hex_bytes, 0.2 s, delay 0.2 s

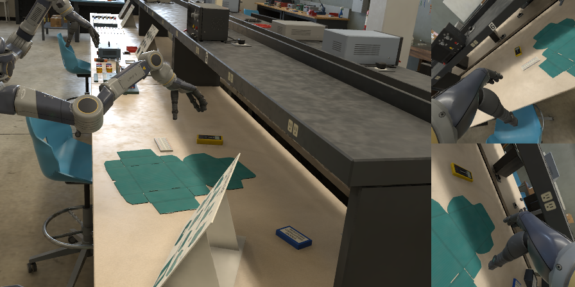R -69 489 1704, 29 95 -15, 71 -11 69, 96, tips 15 -12 123, 21 106 124, 4 106 125, -13 107 122, -28 104 102. L -536 327 2058, 0 100 0, -94 0 -33, 96, tips 15 12 123, 21 -106 124, 4 -106 125, -13 -107 122, -28 -104 102. Base. Camera 1623, 2 33 94, 100 -7 0

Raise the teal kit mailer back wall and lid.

69A6A7A7D8F89018DA0008008008008008008008008008008008008008008008008067FF7FF800800800000800800800800800800800800800800800800800800800800800800
